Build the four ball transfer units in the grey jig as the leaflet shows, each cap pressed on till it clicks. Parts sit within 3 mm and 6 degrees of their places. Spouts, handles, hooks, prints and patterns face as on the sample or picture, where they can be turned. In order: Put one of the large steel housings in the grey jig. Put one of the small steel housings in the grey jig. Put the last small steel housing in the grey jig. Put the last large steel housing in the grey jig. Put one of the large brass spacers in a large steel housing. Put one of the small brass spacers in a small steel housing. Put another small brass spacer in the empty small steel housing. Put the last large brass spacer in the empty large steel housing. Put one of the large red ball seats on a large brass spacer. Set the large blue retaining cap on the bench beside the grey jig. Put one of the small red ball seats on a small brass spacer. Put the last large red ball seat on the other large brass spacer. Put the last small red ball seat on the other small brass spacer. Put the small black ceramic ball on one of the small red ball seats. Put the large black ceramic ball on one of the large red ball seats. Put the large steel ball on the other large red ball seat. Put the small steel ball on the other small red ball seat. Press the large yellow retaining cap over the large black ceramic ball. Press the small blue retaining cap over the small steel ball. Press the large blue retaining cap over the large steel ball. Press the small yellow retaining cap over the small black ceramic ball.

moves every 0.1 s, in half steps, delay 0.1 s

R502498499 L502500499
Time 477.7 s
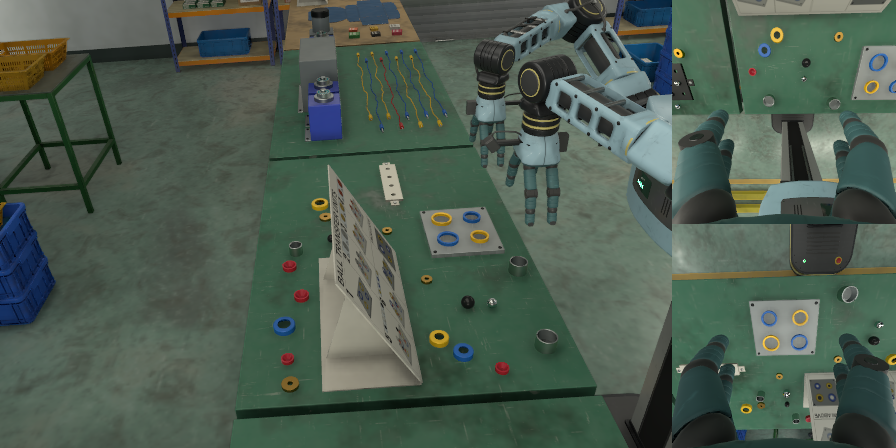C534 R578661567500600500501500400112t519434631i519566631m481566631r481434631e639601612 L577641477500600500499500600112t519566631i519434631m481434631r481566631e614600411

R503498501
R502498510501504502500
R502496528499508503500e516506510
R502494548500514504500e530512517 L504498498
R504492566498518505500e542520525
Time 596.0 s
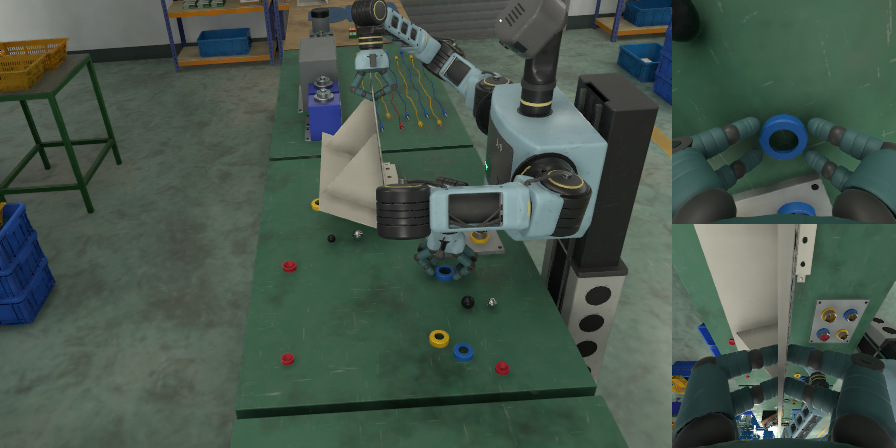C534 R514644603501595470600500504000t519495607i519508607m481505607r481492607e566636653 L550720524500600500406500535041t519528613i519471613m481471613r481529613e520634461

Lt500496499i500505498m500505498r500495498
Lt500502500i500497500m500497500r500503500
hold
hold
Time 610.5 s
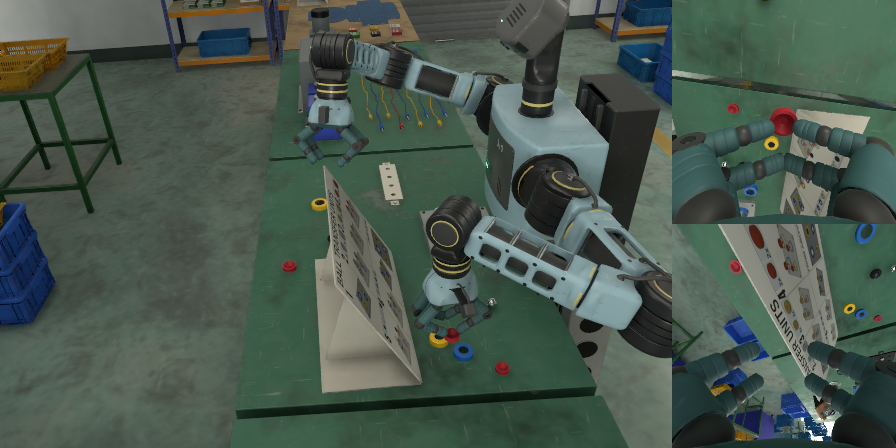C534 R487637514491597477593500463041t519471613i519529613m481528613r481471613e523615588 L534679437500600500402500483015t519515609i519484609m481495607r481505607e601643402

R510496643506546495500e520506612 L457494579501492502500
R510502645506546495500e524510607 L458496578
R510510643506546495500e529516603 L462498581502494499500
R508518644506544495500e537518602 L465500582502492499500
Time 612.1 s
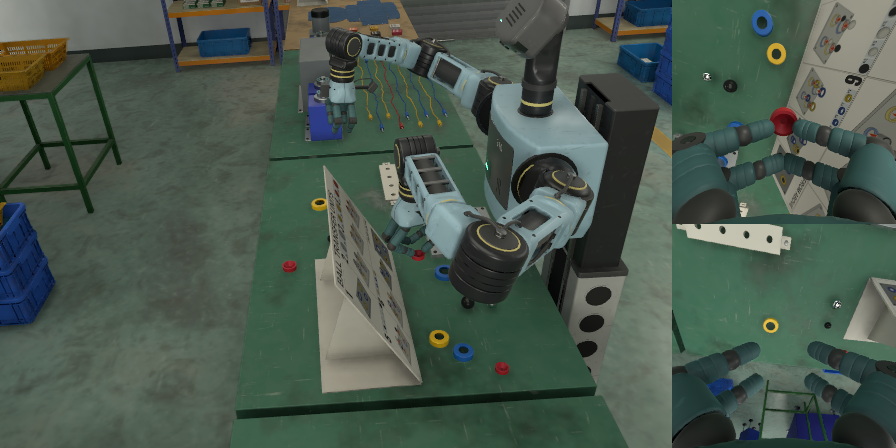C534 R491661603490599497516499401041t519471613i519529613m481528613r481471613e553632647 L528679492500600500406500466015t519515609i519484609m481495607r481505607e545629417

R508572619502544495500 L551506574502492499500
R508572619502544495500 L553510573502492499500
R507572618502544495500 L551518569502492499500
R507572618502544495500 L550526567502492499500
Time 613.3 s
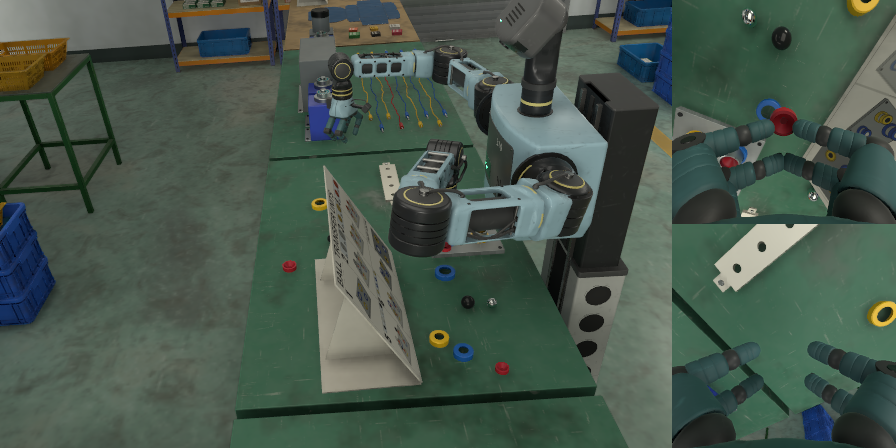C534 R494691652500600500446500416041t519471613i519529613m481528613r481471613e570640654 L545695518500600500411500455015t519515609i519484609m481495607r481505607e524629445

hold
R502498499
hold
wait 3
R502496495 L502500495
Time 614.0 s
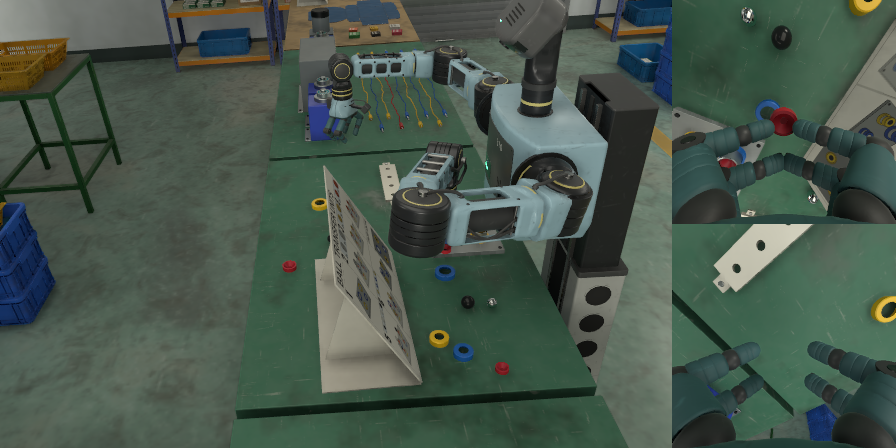C534 R494691652500600500444500417041t519471613i519529613m481528613r481471613e570640654 L545696518500600500411500454015t519515609i519484609m481495607r481505607e524630445

R501496493
hold
hold
hold
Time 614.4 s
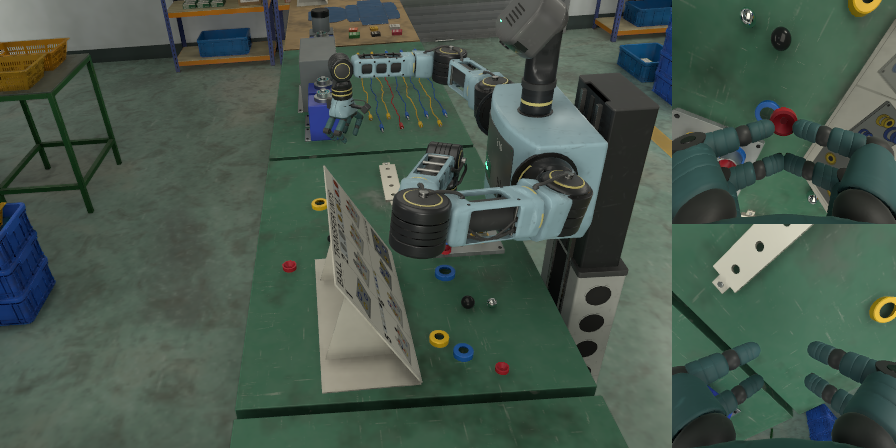C534 R494691652500600500444500417041t519471613i519529613m481528613r481471613e570640654 L545696517500600500411500454015t519515609i519484609m481495607r481505607e524630445

L502500499
hold
B499499502
B497498508
B493495519
B489491531
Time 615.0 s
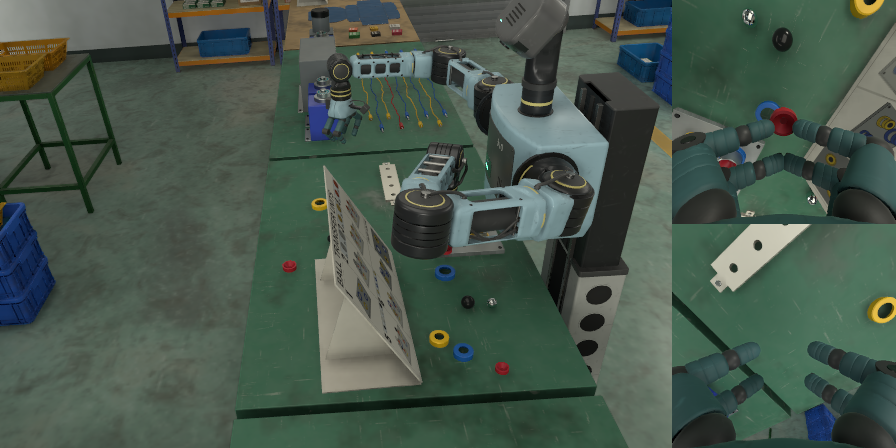C534 R492691651500600500445500416041t519471613i519529613m481528613r481471613e570640654 L546696517500600500412500453015t519515609i519484609m481495607r481505607e525630445

B485487542
B482484552
B478481561
B476479568
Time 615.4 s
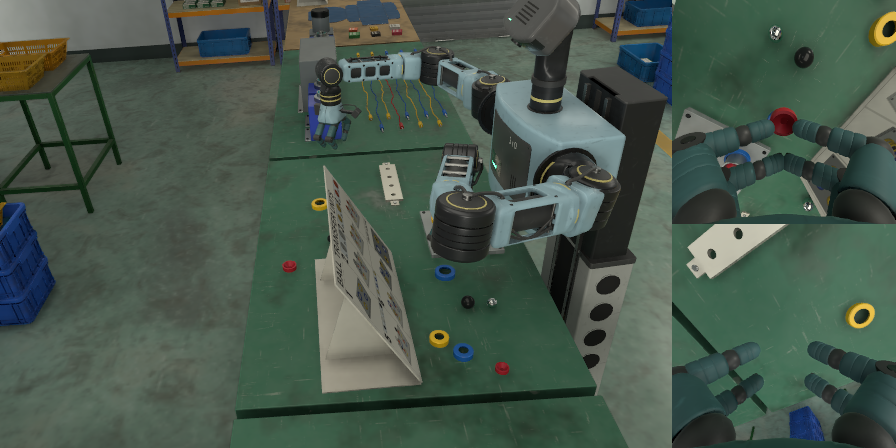C534 R484691641500600500457500410041t519471613i519529613m481528613r481471613e561640655 L554696515500600500419500442015t519515609i519484609m481495607r481505607e541630441

Lt500492494i500511493 B474477574
B473476578
B472474582
B472474583
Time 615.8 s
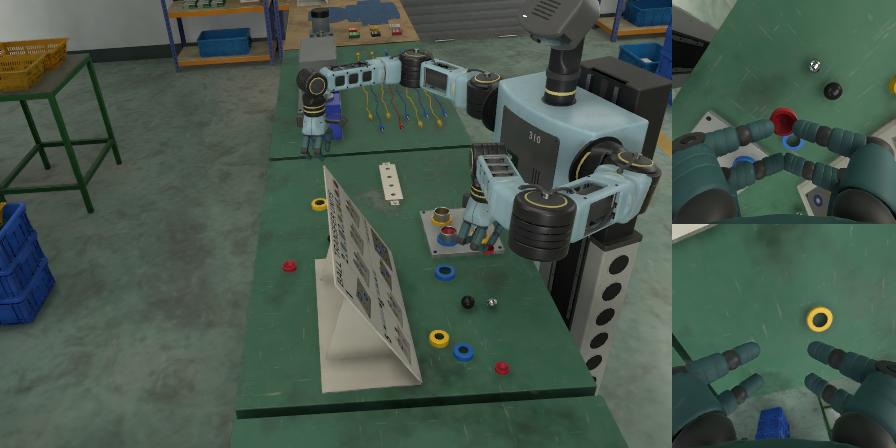C534 R473691623500600500477500403041t519471613i519529613m481528613r481471613e546640652 L568696515500600500433500426015t519515609i519484609m481495607r481505607e570630440

B472474582
B472475579
B474477575
Li499512491 B476479570
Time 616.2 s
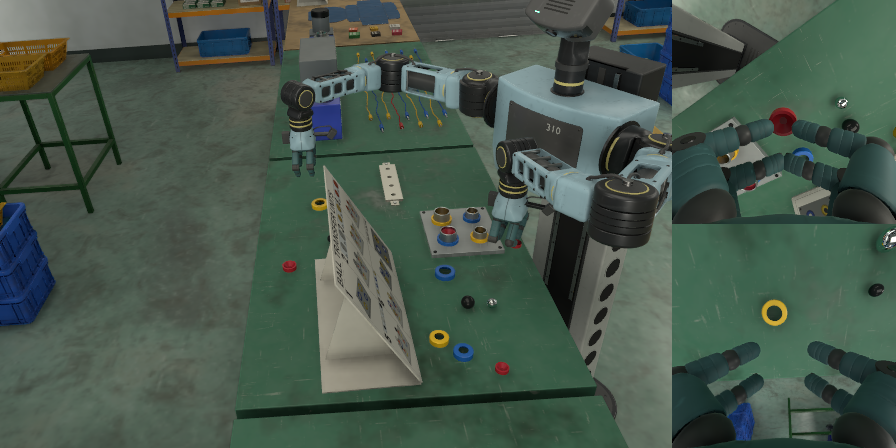C534 R466691601501600500500500400041t519471613i519529613m481528613r481471613e530640647 L584696518500600500452500412015t519514608i519483610m481495607r481505607e603630445

B478481563
B481483554
B485487544
B488490533
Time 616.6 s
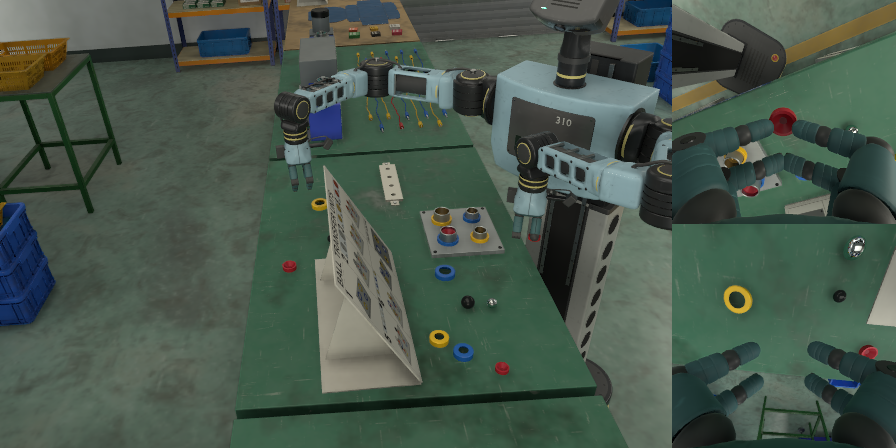C534 R464691584500600500518500402041t519471613i519529613m481528613r481471613e518640639 L594696523500600500468500405015t519514608i519483610m481495607r481505607e628630455

B492494522
B496497511
hold
hold
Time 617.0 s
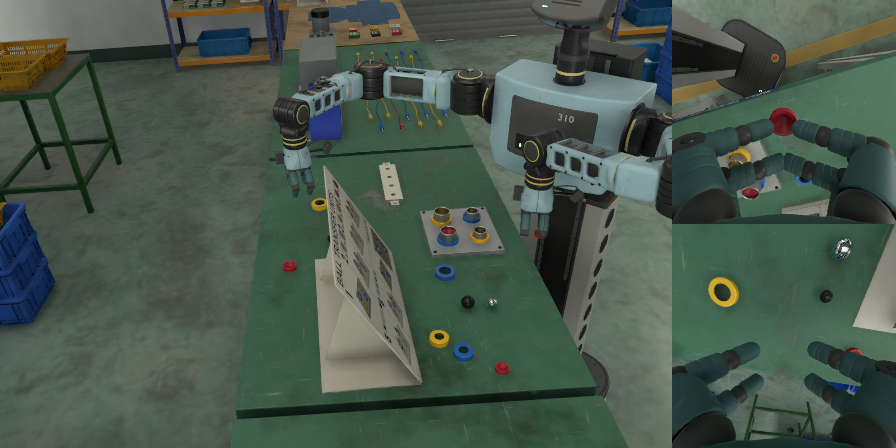C534 R464691578500600500523500403041t519471613i519529613m481528613r481471613e514640635 L597696524500600500473500404015t519514608i519483610m481495607r481505607e637630460

hold
hold
R498502495500506500500 L498502510t500493496i499513490
R489506485500516500500 L489504518
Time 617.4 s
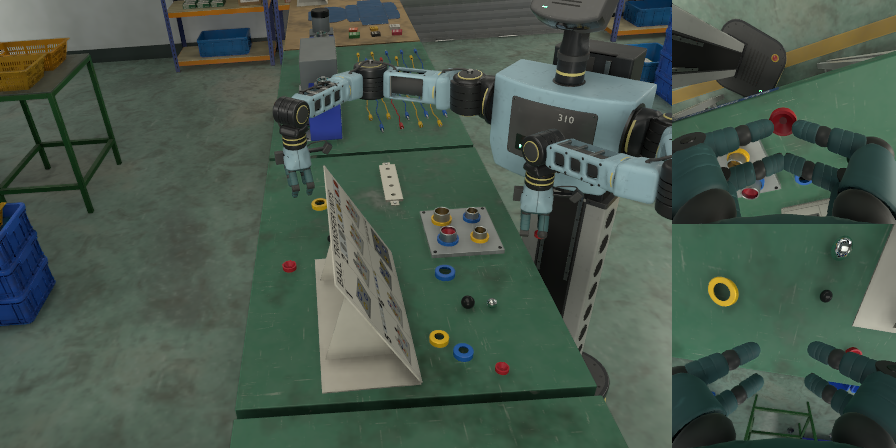C534 R464691578500600500523500403041t519471613i519529613m481528613r481471613e514640636 L597696524500600500473500404015t519514608i519483610m481495607r481505607e636630460

R473516470500526500500 L474510534500498500500
R461524458501536502500 L461514550
R456530447501540502500 L447520568
R457530443501544502500 L439522583501498502500
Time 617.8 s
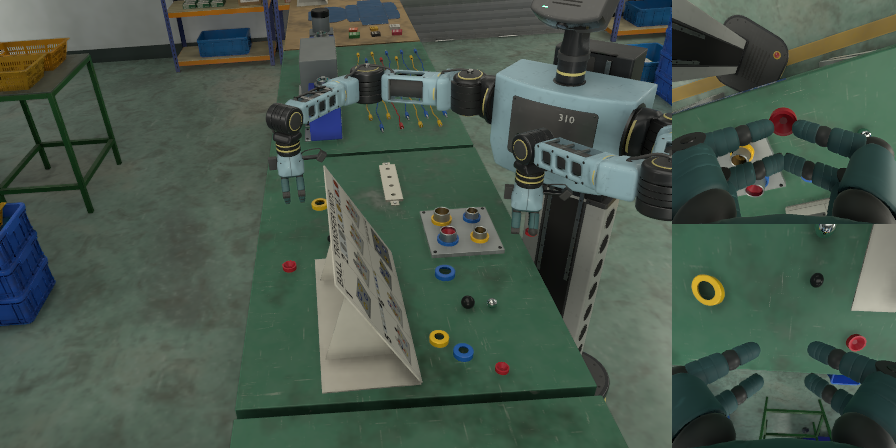C534 R459694573501600500508500400041t519471613i519529613m481528613r481471613e512641631 L592698530501600500474500403015t519515609i519484609m481495607r481505607e629631463

R461530438499544503500 L433526590
R469532435499544503500 L432526592
R478532431499544503500 L433528590501498502500
R486532430499544503500 L437528583
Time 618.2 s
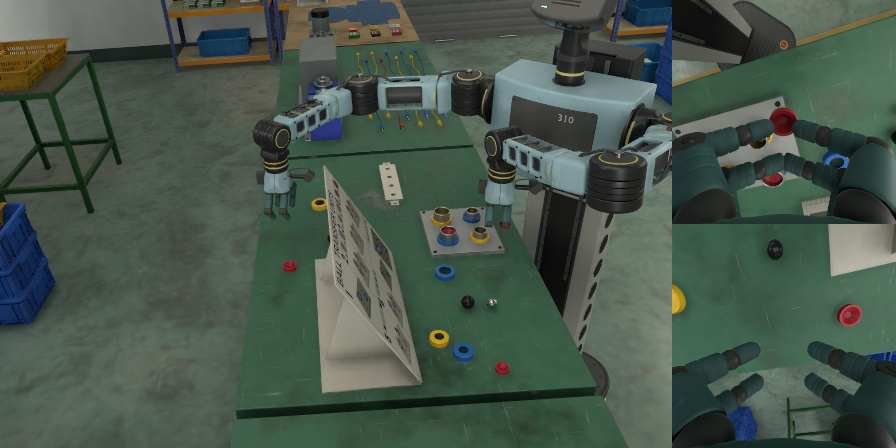C534 R452700563501600500483500401041t519471613i519529613m481528613r481471613e507643618 L581702545501600499475500403015t519515609i519484609m481495607r481505607e613634474

R498532428501544502500 L448526570502498504500
R507532429501542502500 L460524553502498504500
R513536431499542503500 L477522532
R515542436499542503500 L490518516
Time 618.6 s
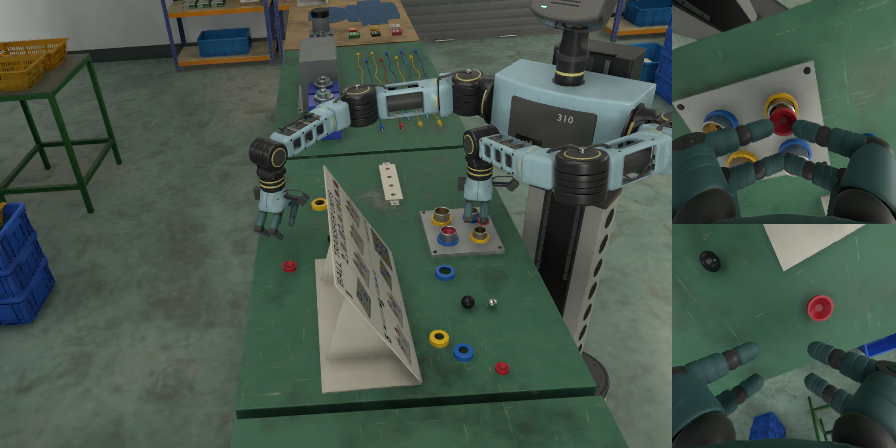C534 R451706551501600500459501409041t519471613i519529613m481528613r481471613e506646606 L572707556501600500476500403015t519515609i519484609m481495607r481505607e603637487

R513548450498544501500 L498512505
R509548467500542500500e507516462 L501506502
R506540484500536500500e503508472 L503504501
R504528494501526502500e505506487
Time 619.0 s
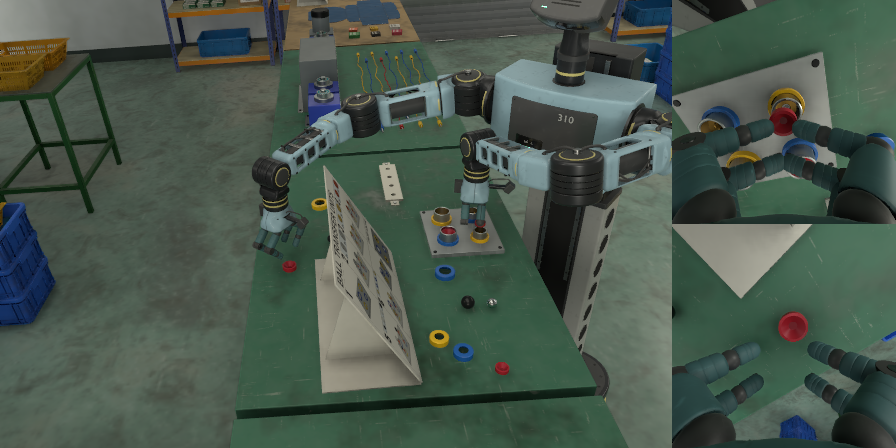C534 R453714543500600500438500422041t519471613i519529613m481528613r481471613e506649598 L571709557500600500476500403015t519515609i519484609m481495607r481505607e602638489

R504514498
R503506501
R503502501498502501500
hold
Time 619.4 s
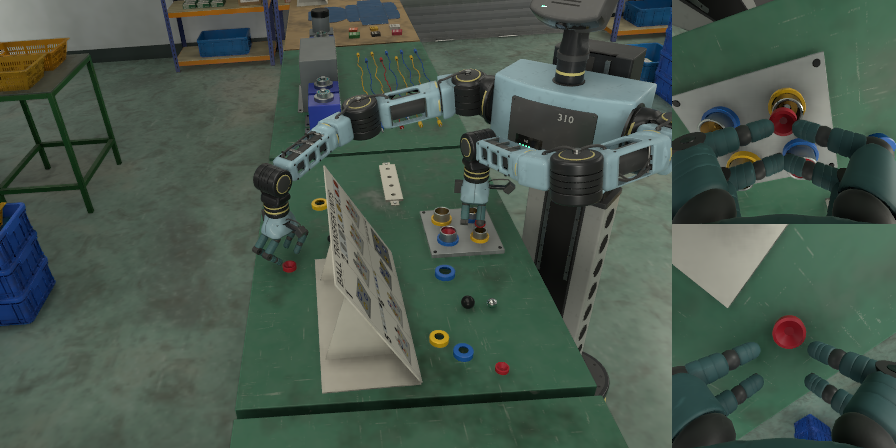C534 R453717543500600500431500427041t519471613i519529613m481528613r481471613e507650596 L571709557500600500476500403015t519515609i519484609m481495607r481505607e602638489

hold
hold
R505498496 L503500497t500494497i499512490r500493494
R507502490 L504502494
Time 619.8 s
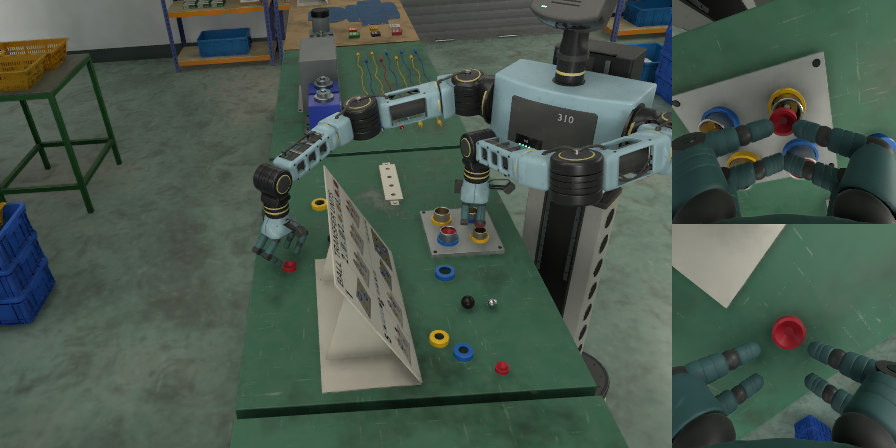C534 R453717542500600500431500428041t519471613i519529613m481528613r481471613e507650596 L571709557500600500476500403015t519515609i519484609m481495607r481505607e602638489

R507510486 L504508494
R505516487 L504514494i499511492m500507495r500493495
R505522491 L505516496i499510493
R504522498t500503497i500497497m500497497r500503497 L504516498t500494496i499507495m500505496r500495496
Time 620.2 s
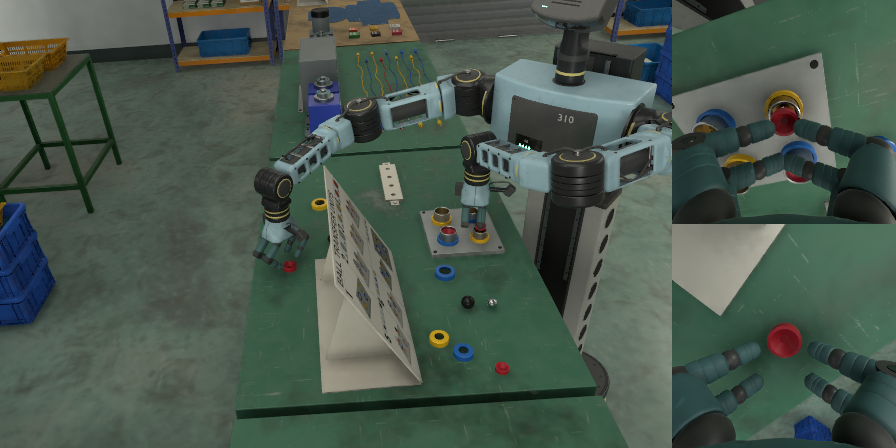C534 R453719540500600500431500428041t519471613i519529613m481528613r481471613e507651594 L571711556500600500476500403015t519516610i519485608m481495607r481505607e602639488

R504518500 L502514499t500498499i500503499m500502499r500498499
R503512501 L503510501t500501500i500499500m500499500r500501500
Rt500503498i500497498m500497498r500503498 L502506499t500504500i500497500m500497500r500503500
R504502500t500503499i500496499m500497499r500503499 Lt500506500i500494500m500495500r500505500
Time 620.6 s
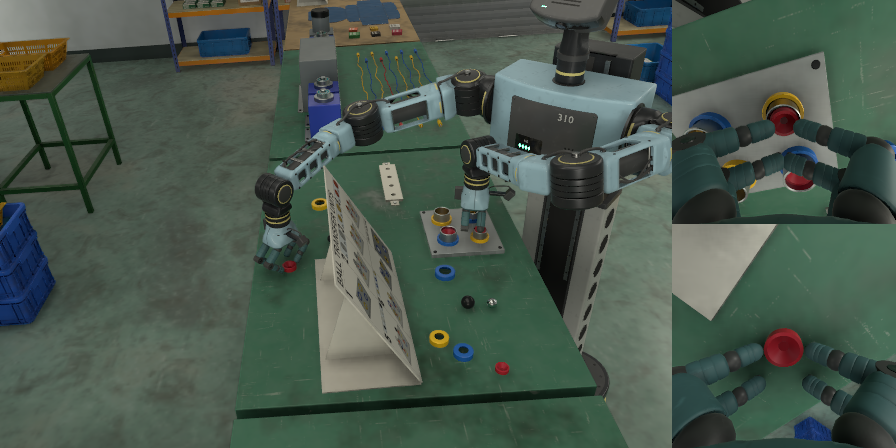C534 R453722540500600500431500428035t519475610i519526610m481525610r481475610e507652593 L571713556500600500476500403017t519517610i519484608m481493608r481507608e602640488

Rt500502499i500497499m500497499r500503499 Lt500510501i500490503m500483501r500517501
Rt500504498i500493497m500494497r500507497 Lt500506499i500493501
Rt500506497i500490495m500491495r500510495 Lm500487501
Rt500505497i500492495m500493496r500507496 Lr500506500
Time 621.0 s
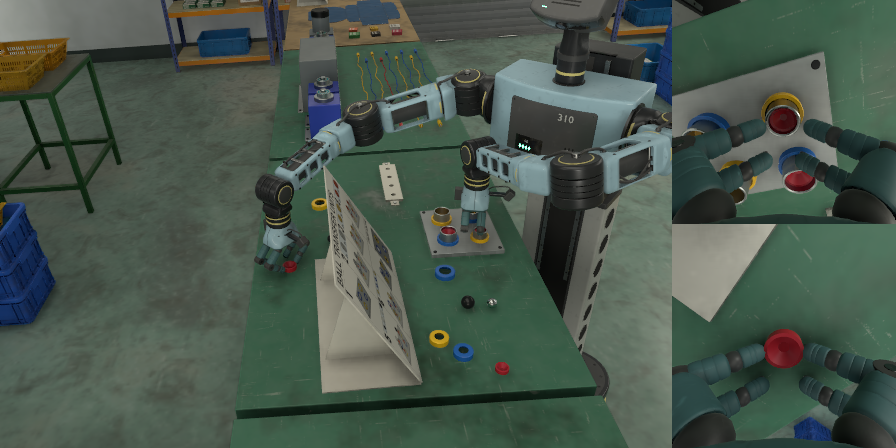C534 R453723540500600500431500428030t519477609i519523609m481521608r481479608e507652593 L571713556500600500476500403033t519525610i519476609m481479609r481521609e602640488

Rt500505498i500493496m500496498r500504498 Li500499500
Rt500504499i500495498m500501501r500499501
Rt500503499i500497498m500503502r500497502
Ri500498499m500504502r500496502
Rt500502500m500503502r500497502
Ri500498499r500497502
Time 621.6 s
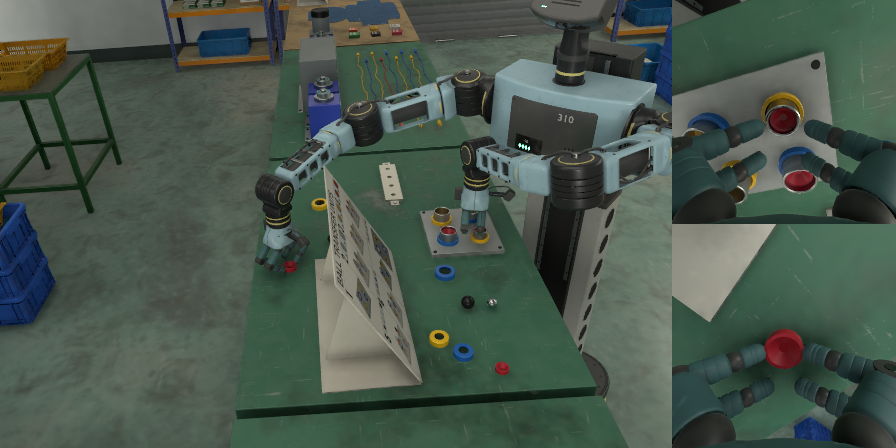C534 R453723540500600500431500428030t519477609i519523609m481518607r481482607e507652593 L571713556500600500476500403034t519525609i519475609m481475609r481525609e602640488

R503492501502498499500t500501500m500502501 L503494501498498501500
R503482501502494499500 L504484500
R503464501502488499500r500499500 L506468495
R503442503500482500500i500498499r500499500 L511452482
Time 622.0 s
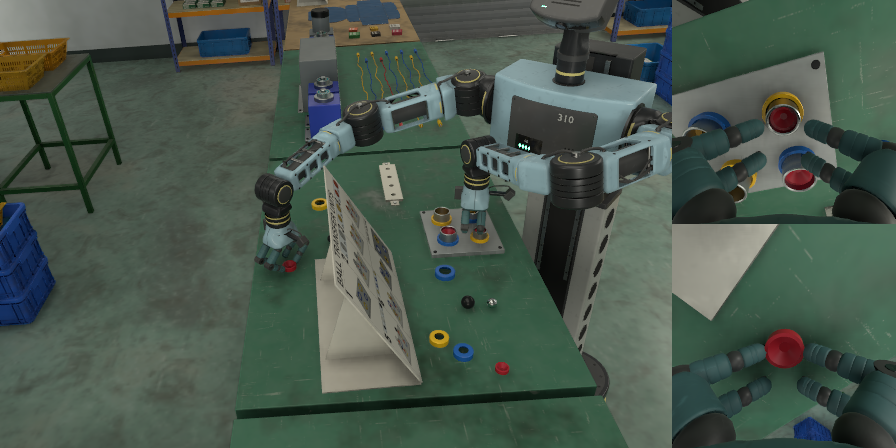C534 R453722540500600500432500427030t519477609i519524609m481520608r481480608e507652593 L571713556500600500477500403034t519525609i519475609m481475609r481525609e602640488

R505422515500478500500 L519444460
R506404532500476500500 L532446431
R507404560500476500500 L542456404
R509418588500476500500 L551468385
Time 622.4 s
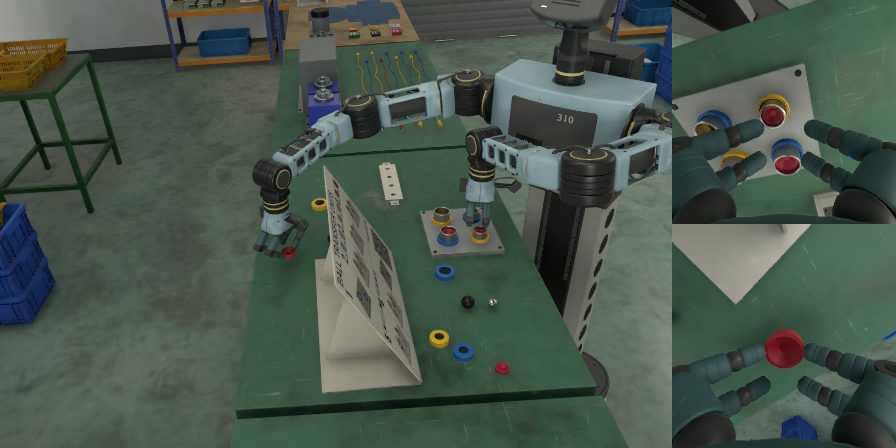C534 R453711542500600500440500420031t519477609i519524609m481521608r481479609e506648597 L574704550499600500477499403034t519525609i519475609m481475609r481525609e606635483

R518444613500476500500 L555478374499498498500
R532468624500476500500 L556488372499498498500
R561486615502476499500 L557494369
R593496590501476497500 L557498369
